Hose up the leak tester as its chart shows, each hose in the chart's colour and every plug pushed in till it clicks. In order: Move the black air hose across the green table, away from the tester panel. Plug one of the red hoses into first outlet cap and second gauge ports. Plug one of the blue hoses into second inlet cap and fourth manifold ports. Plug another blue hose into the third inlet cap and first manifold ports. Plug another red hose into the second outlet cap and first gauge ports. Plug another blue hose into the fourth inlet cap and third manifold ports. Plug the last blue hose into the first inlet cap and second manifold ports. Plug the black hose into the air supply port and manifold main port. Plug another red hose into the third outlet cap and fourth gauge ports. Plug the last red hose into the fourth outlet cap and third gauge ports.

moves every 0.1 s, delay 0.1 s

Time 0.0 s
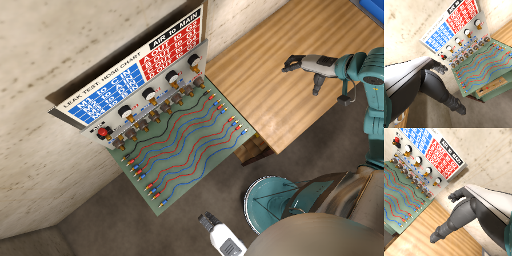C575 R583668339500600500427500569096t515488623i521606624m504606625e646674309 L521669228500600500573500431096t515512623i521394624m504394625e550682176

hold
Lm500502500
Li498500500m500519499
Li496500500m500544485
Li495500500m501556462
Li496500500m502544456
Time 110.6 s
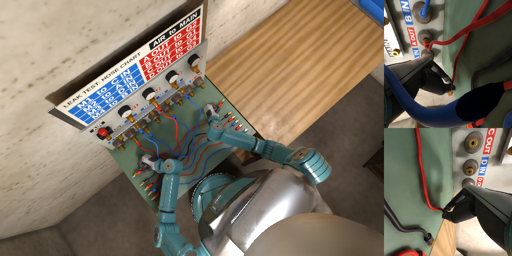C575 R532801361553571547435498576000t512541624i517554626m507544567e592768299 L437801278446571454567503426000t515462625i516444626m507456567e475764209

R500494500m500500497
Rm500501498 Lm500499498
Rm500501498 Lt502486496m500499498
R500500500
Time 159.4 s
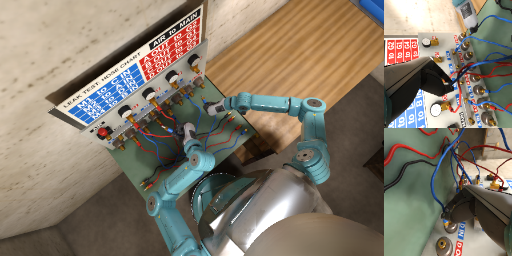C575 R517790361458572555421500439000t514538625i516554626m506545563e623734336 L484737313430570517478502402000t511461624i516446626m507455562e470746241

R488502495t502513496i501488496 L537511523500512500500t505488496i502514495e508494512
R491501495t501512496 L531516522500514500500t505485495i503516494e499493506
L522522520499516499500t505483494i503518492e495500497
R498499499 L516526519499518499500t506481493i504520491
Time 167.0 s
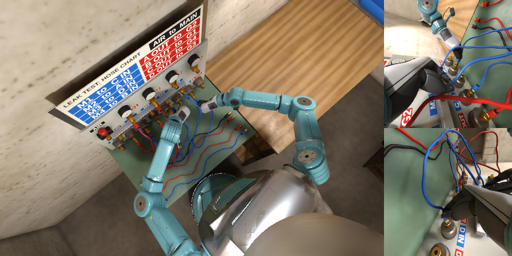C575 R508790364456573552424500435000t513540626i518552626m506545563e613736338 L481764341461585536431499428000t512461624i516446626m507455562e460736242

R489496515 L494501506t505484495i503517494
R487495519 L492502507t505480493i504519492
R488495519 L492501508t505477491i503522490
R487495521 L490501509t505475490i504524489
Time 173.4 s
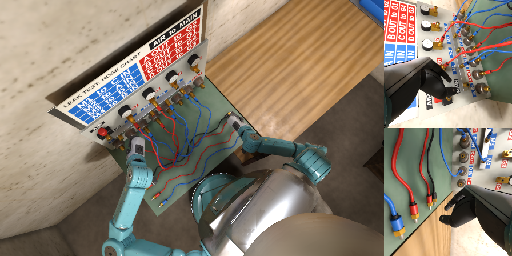C575 R558792345537571560416498554007t515531624i516562625m506544574e633760295 L436737293439578513480500402008t515470624i516437625m506457574e438727205

R509520463501517500500 L501538466500496501500e504507457
R507517467500514500500 L506541466
R505513475500510500500 L509542466500498500500
R503508484500507500500 L509542466500498500500
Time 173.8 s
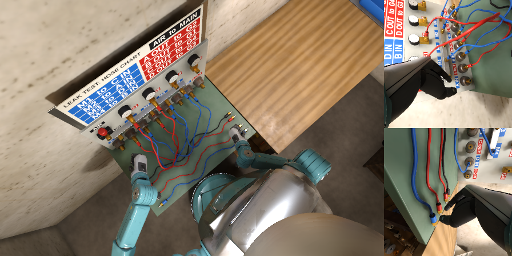C575 R562800329549571550430498571007t515531624i516562625m506544574e628765278 L437754278438577510484500401008t515470624i516437625m506457574e440730186

R502504493 L508543467500498501500
L508543467
L509543466500498500500
R500500500 L509542466500498500500
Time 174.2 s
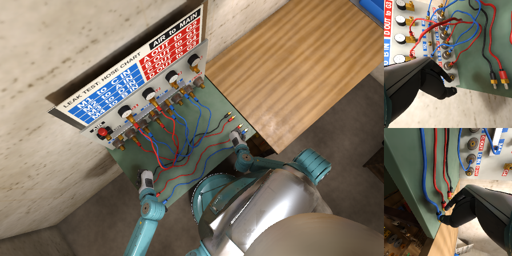C575 R563802326552571548433498575007t515531624i516562625m506544574e626766274 L441772264437577509487500401008t515470624i516437625m506457574e445731169

L509541467500497500500
L511539469500496501500
L515533475500493501500
L520527481501490502500
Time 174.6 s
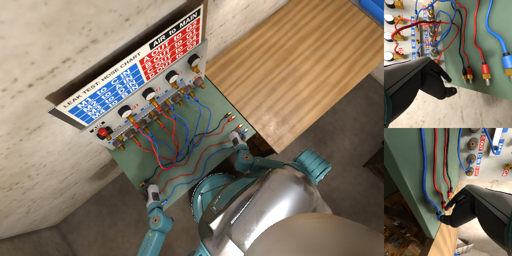C575 R563802326552571548433498574007t515531624i516562625m506544574e627766274 L446789250436576506492501400008t515470624i516437625m506457574e451731158

L525520487501487503500e524533502
L529515492501484504500e531540507
L531511495502482504500e538544511
L532510496502481504500e543542513
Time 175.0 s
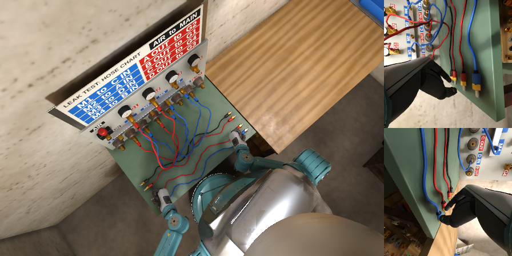C575 R563801326552571548433498574007t515531624i516562625m506544574e627766274 L457797245433574494513503401008t515470624i516437625m506457574e462744158

L529508497502483503500
L525507498501486503500
L518506498501490502500
L511503499501493501500
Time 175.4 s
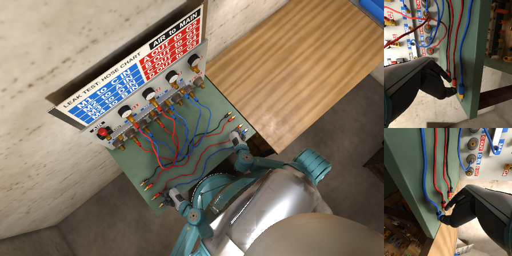C575 R563802326552571548433498574007t515531624i516562625m506544574e627766274 L469800243433571479536507407008t515470624i516437625m506457574e481760164

L505501499
hold
hold
hold
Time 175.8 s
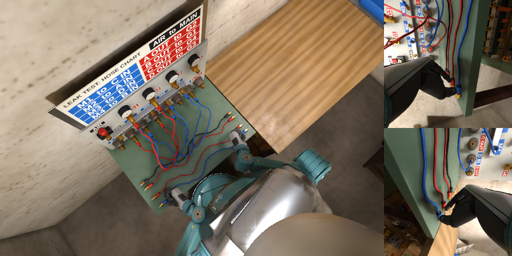C575 R563802326552571548433498574007t515531624i516562625m506544574e627766274 L470801243433571477539507408008t515470624i516437625m506457574e483761165

hold
hold
R501499499
R502498498 L499500501
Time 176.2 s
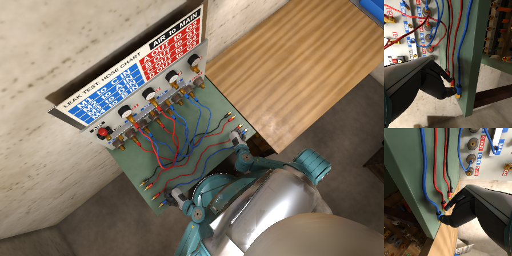C575 R563802326552571548433498574007t515531624i516562625m506544574e627766274 L470801243433571477539507408008t515470624i516437625m506457574e483761165

R502499498
hold
hold
R500502501 L501503498
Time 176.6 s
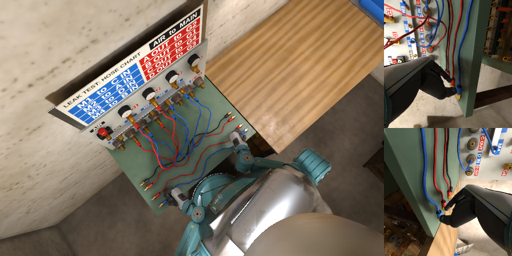C575 R564801326551571548433498574007t515531624i516562625m506544574e627766274 L470801243433571477539507408008t515470624i516437625m506457574e483761165

R500504502 L503506497500501500500
R500509502 L502511498
R500512501t500502500i500499500 L500513500t500497500i500503500
R500510500t500504500i500497500 L500511500t500495500i500505500
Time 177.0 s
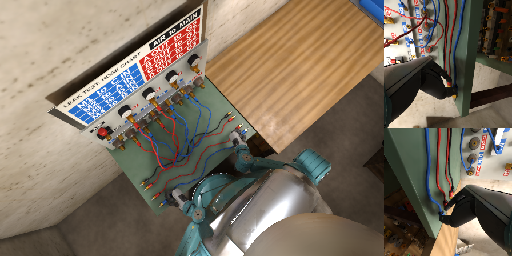C575 R564804326552571548433498574007t515531624i516562625m506544574e627766274 L471804242433571478538507408008t515470624i516437625m506457574e483761164

R500506500t500504500 L500506500t500495500
R500503500t500504500i500497500e501500504 Lt501495500i500505500
Rt501504500i501496500 L500502500t502495500i500505500
Rt501504500 Lt503498500i501506500
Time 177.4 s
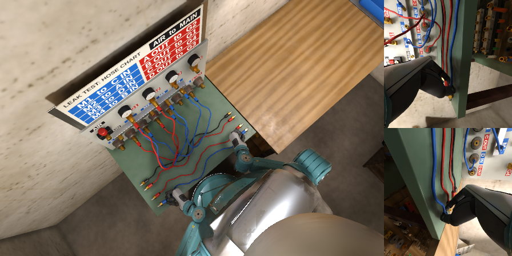C575 R564806326551571548433498574002t514535624i516560625m506544574e627766274 L471806242433571478538507408002t513466625i516442626m506457574e484761164

Rt501504500i501496500 Lt503500500i501507500
Rt500499500 Li501508499
Rt501507497i501492497m500500499 Lt502500500i501508498
Rt502515494i503484494m500500497 Li501508498
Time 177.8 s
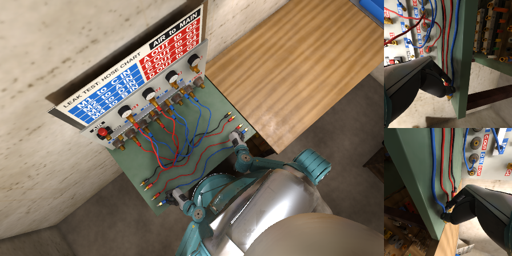C575 R564806326551571548433497574000t514536625i516559626m506544574e627766275 L471806243433571478538508408000t513466625i516446626m506457574e484761165

Rt503522491i504479490 Lt503491498i502509497m500500499
R501497499i504479491m500500497 L500498499m500500497
R501492499m500500497 L500492499
R500483500t502517494i503483493m500500497 L499483499i501509497m500500497
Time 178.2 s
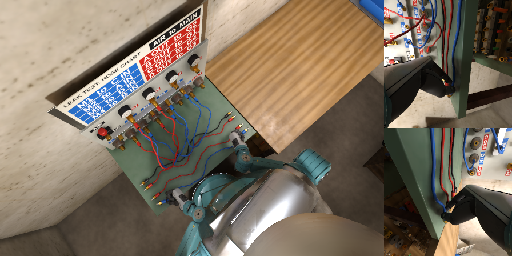C575 R564805326551571548433498574000t515539623i516557625m507544571e627766275 L471805242433571478538507408000t514465625i517447626m506457573e484761164

R500478500t501510497i502489496m500500497 L500478500m500500497
R500484500t501508498i501491497m500500497 L500485500
Rm500500497 L500494500m500500497
Rm500500497
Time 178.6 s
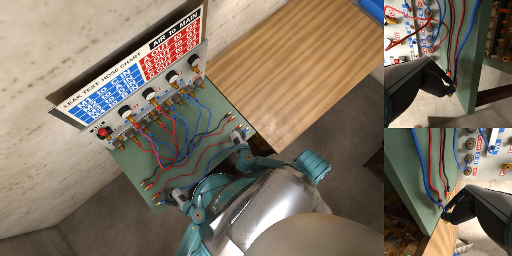C575 R564798326551571548433498574000t515538624i516557625m507544567e627766275 L471799242433571478538507408000t513465625i517447626m506457569e483761164

Rm500500497
R500500501 L499500501
R498497505m500501498 L495498504499502501500m500499499e492498503
R496493510 L490495507499505501500
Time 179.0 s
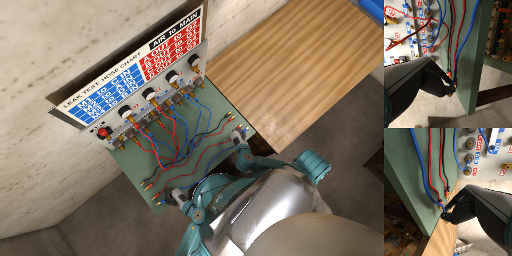C575 R564798327552571548433498574000t515538624i516557625m507544564e627766275 L471798243433571478538507408000t513465625i517447626m507457568e483761164

R491486515500499500500 L482491513498509500500
R486481519500497500500 L474487519498512500500
R480476520500493501500 L469484526498514500500
R474472517500490501500 L467482531497515500500
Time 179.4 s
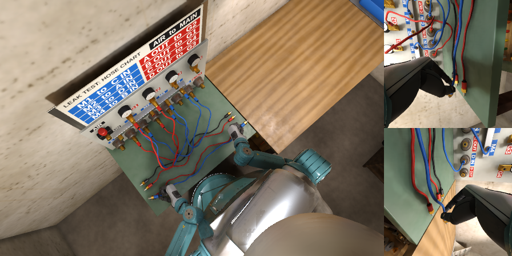C575 R558790334549571550430498571000t515538624i516557625m507545563e622768281 L460793251429570487522504402000t513465625i517447626m506456567e471756166

R469470511500486501500e482503524 L468481536497513500500
R465469506500484502500e481502524 L471481538498512500500m500500501
R464469503500482502500t502510496i502489496 L477482536498511500500
R463469502500481502500t501509497i501490497 L482483532498512500500
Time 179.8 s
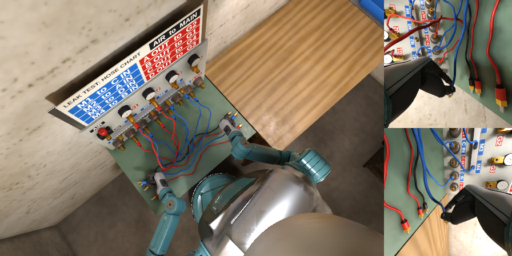C575 R545779338537572559417496556000t515538624i516557625m507545563e615769288 L448786265428569496506501400000t513465625i517447626m506456567e462753173

R463470501500481502500 L488485523498514500500m500501501e478484511
R463470501499482502500 L491485515498516500500
R463469501499482502500 L493486508497517500500
R463469501500481503500 L494486504497518500500m500500499
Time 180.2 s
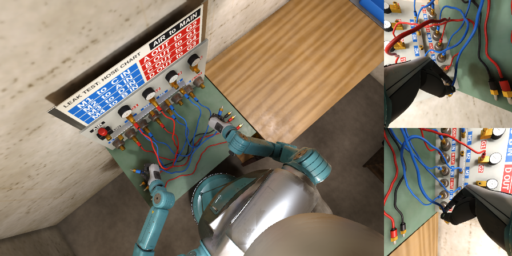C575 R528766338518573566405495532000t515538624i516557625m507545563e604769297 L443779274428569509484497401000t513465625i517447626m506456569e453746178

R463470499500481503500 L495486503497519500500
R464471496500482502500 L495486503497519500500
R466473489499483502500 L494487503496519500500
R467474482499483502500 L494487503496519500500
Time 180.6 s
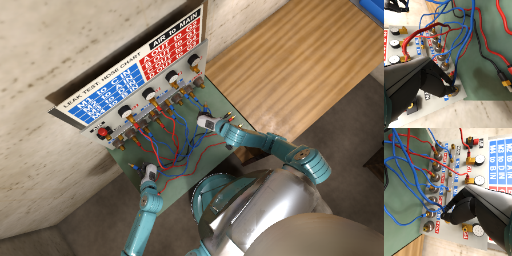C575 R511753337497573568400492505000t515538624i516557625m507545563e592765307 L441773276433570525458492410000t513465625i517447626m507456568e445735174

R467475474500483502500e473487516 L494487503496519499500
R468477469500484502500e475483520 L494489503497519499500
R469478467499485502500t502511497i502489496e476478524 L493497505497516500500
R469479466499485502500t502513496i503487495e476473527 L491507506498513500500
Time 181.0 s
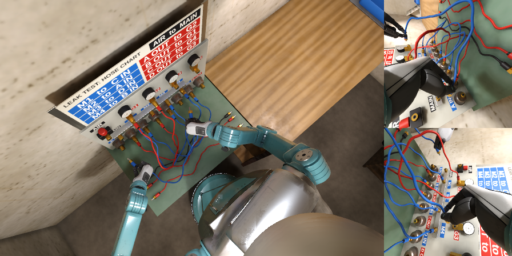C575 R497743325479573565402489481000t515538624i516557625m507545563e580759313 L438769278442571539435488425000t513465625i517447626m507456568e440723172

R469484470500485502500t502515495i503485494e479473525 L489520507498509500500
R468491475500485502500t502518493i503482493e484475521 L488529508499505500500
R468502483499486501500t502519492i502480491e492481515 L488534510
R468513491499488501500t502521491i503479490e497492506 L488534511
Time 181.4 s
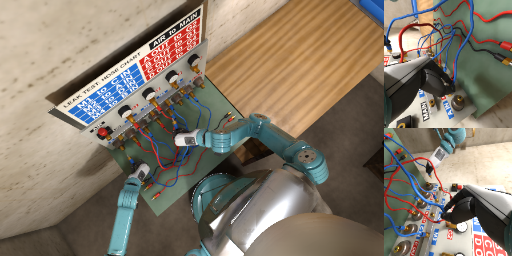C575 R483737312464573559409487461000t515539624i517557625m507545563e570748323 L434778282446572544427486433000t513465625i517447626m507456568e439724176

R469526501499489502500 L489529510
R469534507499490502500i497481491 L491522508
R475536512499491501500i502480491 L494514506
R481534515499492501500 L496508504
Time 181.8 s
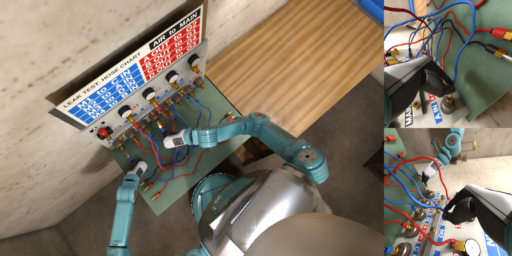C575 R469748312455573552416486447000t512540623i516556625m507545563e570747324 L429789286446572544427486433000t513465625i517447626m507456568e440729181

R490531518500493501500 L498504502
R497527519500494501500
R502521519500496501500t504516494i502482493
R504516516500497501500t504510497i501488496m500500499
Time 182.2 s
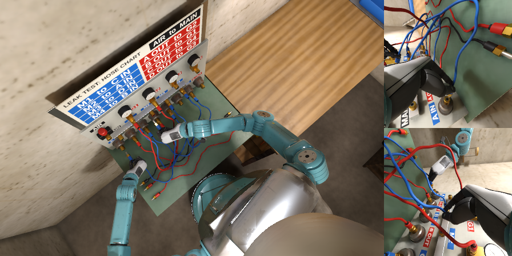C575 R465760319450573547422485439000t513540623i517556625m507545563e574747326 L428791286446572544427486433000t513465625i517447626m507456568e440730183

R503511512500498501500t504507498i501491497
R502507508t504508498i502490497
R501504504500499500500
Rt503509497
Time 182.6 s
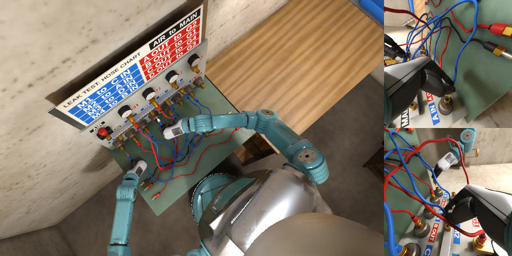C575 R466764324448572546424484438000t513539624i516556626m507545562e578747328 L428791286446572544427486433000t513465625i517447626m507456568e440730183

hold
hold
R498501501495500496500 L497498503
R497503503491501493500 L494496506
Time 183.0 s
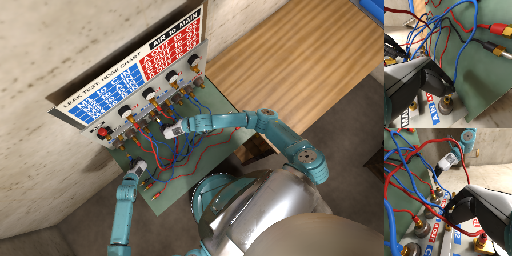C575 R466765324448573545424484437000t513539624i517556626m507545562e578747328 L428791286446572544427486433000t513465625i517447626m507456568e440730183

R496505505490501492500 L494497507
R496505505490501492500 L496499505
R498502503493500495500 L497499504
R499500501498500498500 L497500503
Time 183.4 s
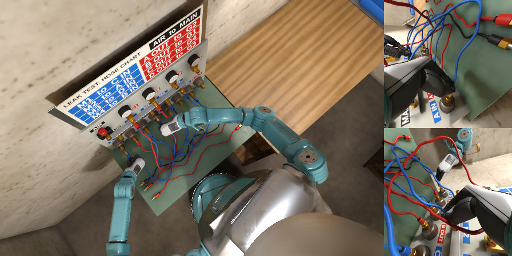C575 R465767325458584534421485440000t513539624i517556626m507545562e573743330 L426790289446572544427486433000t513465625i517447626m507456568e440730185

L498500503
R500500500500500500500 L500499503
hold
R500500500
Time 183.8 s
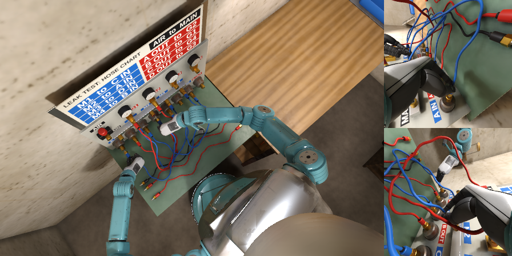C575 R465767325459584534421485440000t513539624i517556626m507545562e573742330 L426789290446572543427486433000t513465625i517447626m507456568e439730186

hold
hold
R497501500 L498500502
R495501500 L497499503
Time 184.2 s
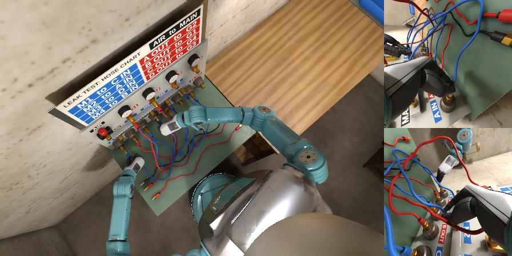C575 R465767325458584534421485440000t513539624i517556626m507545562e573743330 L426789290446572543427486433000t513465625i517447626m507456568e439730187

R496501501 L496499505m500500501
R497500503 L495499506
R497499504 L494499507m500500502
R497499504 L494500506
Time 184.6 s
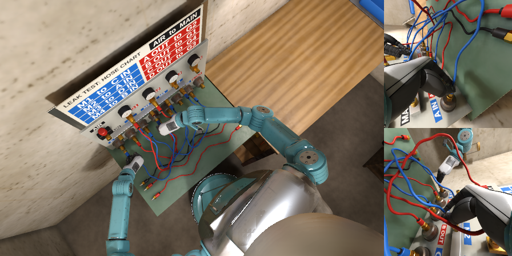C575 R463767326458584534421485440000t513539624i517556626m507545562e571742330 L425789291446573543427486433000t514465625i517447626m507456568e439730188

R498498503
R499496503
R501494503
R502492503
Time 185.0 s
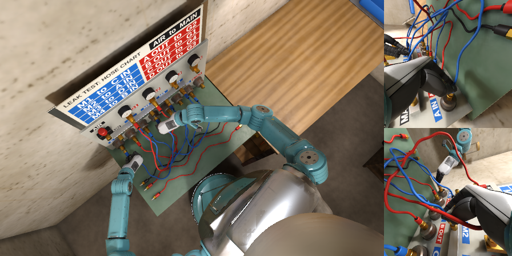C575 R463765327458584534421485440000t513539624i517556626m507545562e571741330 L424789292447573543427486433000t518465625i517448626m507456569e439730189

hold
R499498502t503512497i501489496
Rt503511497i501490496
Ri501489496
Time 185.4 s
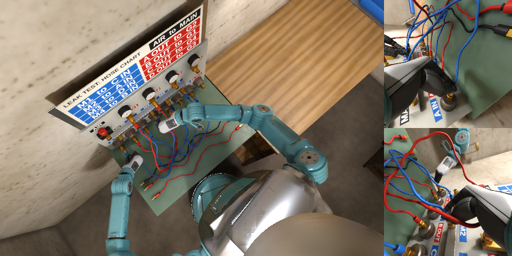C575 R463764327458585534421485440000t513539624i517556626m507545562e571740331 L424789292447573543427486433000t518465625i517448626m506456569e439730189

Rt503514495i502486494
Rt504518493i503482492m500500501
R498500503t504523491i504477490 L499500501t498495498i500503499m500500501
R497501505t505525489i504475488 L500500500t497501499i499494500m500500503
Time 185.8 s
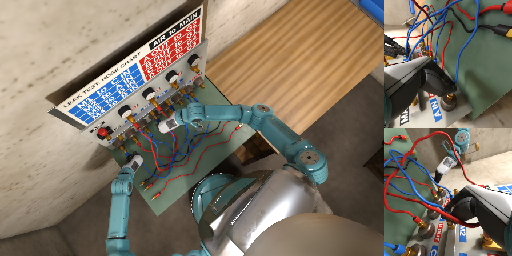C575 R463764327458585534421485440000t514539624i517556625m507545563e571740331 L424789292447573543427486433000t518465625i517448626m506456569e439730189

R496500506t504523490i503477489 L500500500t498506500i499488500m500500505
R496500508t504526489i504475488 L500501500500501500500t499507500i499487499
R495500510t505527488i505474487 L501503498500502500500
R495501508i505474487 L501504495500503500500t500503500
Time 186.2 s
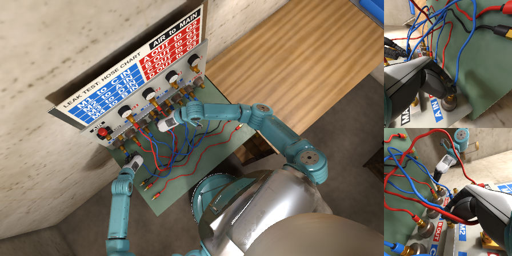C575 R463764329459585533421485440000t513540624i517555626m507545563e570740331 L424789292447572544426486434008t515470625i516437625m507456574e439730189

hold
hold
R496501508
hold
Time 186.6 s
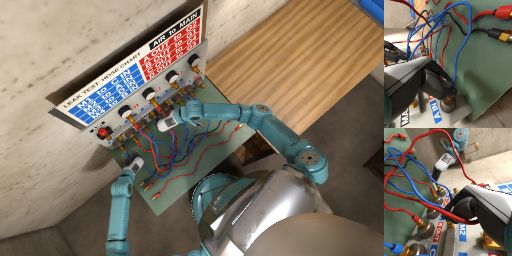C575 R462764329459585533421485440000t513540624i516555625m507545563e569739331 L425790290448572546425486435012t515472625i515434625m507456575e439730187

hold
hold
L499502502
L499503502
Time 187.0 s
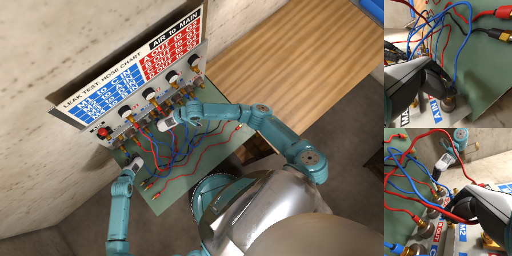C575 R462764329459585533422485440000t513540624i516555625m507545563e569739331 L425790290448572546425486435012t515472625i515434625m507456575e439730187

hold
hold
L499501502
hold
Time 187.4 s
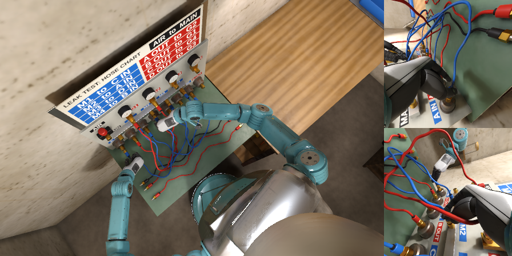C575 R462764329459585533422485440000t513540624i516555625m507545563e569739331 L425790291448572546425486435012t515472625i515434625m507456575e439730188

R496500509t506533483i507468482 L498500502t500494500i500503501
R494500512t506534482i507467481 L497500502
R492500516 L496501503t500494500i500504500
R490500520 L497501504t500495500i501506500
